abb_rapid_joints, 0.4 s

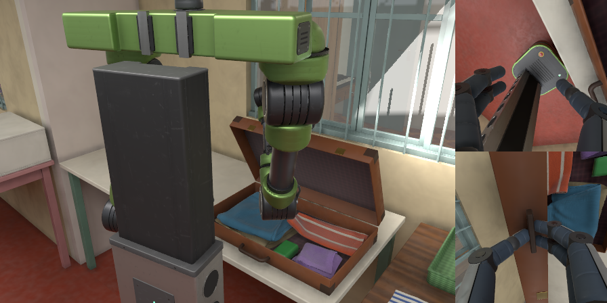R joints -31 17 126 -37 -86 -154, 566 -45 1211, 42 -6 -91, -89 18 -42, 2, tips 0 -9 142, 12 10 145, -12 10 145. L joints 9 -25 132 27 -93 128, 297 222 953, -18 9 -98, 64 -75 -18, 69, tips 0 44 145, 12 -43 147, -12 -42 146. Torso joints 739. Base. Camera -680 -507 1699, 79 47 -39, 50 -86 -2
T_ROB_R: MoveAbsJ [-31.5,17.2,125.5,-37.4,-85.8,-154.5], vmax, fine, tool0;
T_ROB_R: g_MoveTo 2.1;
T_ROB_R: Set_thumb [0.0,-8.9,142.1];
T_ROB_R: Set_index [11.5,10.3,144.9];
T_ROB_R: Set_middle [-11.5,10.4,144.6];
T_ROB_L: MoveAbsJ [9.1,-25.4,131.6,26.9,-92.5,127.7], vmax, fine, tool0;
T_ROB_L: g_MoveTo 69.1;
T_ROB_L: Set_thumb [0.0,43.7,145.0];
T_ROB_L: Set_index [11.5,-42.7,146.6];
T_ROB_L: Set_middle [-11.5,-42.2,146.3];
Set_torso [738.8];
Set_base [0.0,0.0,0.0];

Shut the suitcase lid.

T_ROB_R: MoveAbsJ [-37.2,8.9,129.8,-44.9,-80.5,-149.1], vmax, fine, tool0;
T_ROB_R: g_MoveTo 0.0;
T_ROB_R: Set_thumb [0.0,5.5,135.2];
T_ROB_R: Set_index [11.5,-4.6,137.2];
T_ROB_R: Set_middle [-11.5,-1.9,139.1];
T_ROB_L: MoveAbsJ [9.0,-25.4,131.6,26.9,-92.5,127.8], vmax, fine, tool0;
T_ROB_L: g_MoveTo 69.3;
T_ROB_L: Set_thumb [0.0,43.5,145.0];
T_ROB_L: Set_index [11.5,-42.7,146.2];
T_ROB_L: Set_middle [-11.5,-43.2,146.3];
